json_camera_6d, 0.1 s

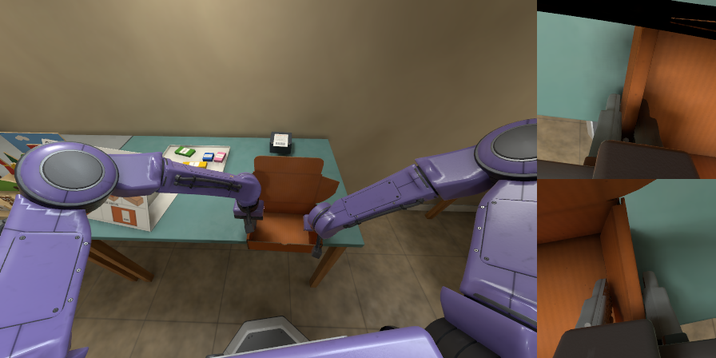R 171 172 668, 9 31 95, 99 0 -10, 33. L -64 167 663, 0 69 73, 100 5 -5, 14. Base. Camera 639, 0 -69 -72
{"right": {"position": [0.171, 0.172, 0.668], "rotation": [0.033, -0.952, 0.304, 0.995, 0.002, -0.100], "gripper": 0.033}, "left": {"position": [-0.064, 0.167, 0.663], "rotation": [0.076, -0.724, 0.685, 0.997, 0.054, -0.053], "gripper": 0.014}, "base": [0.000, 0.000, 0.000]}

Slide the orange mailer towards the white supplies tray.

{"right": {"position": [0.177, 0.166, 0.671], "rotation": [0.020, -0.982, 0.185, 0.993, -0.002, -0.119], "gripper": 0.023}, "left": {"position": [-0.065, 0.169, 0.665], "rotation": [0.082, -0.723, 0.686, 0.997, 0.061, -0.056], "gripper": 0.008}, "base": [0.000, 0.000, 0.000]}
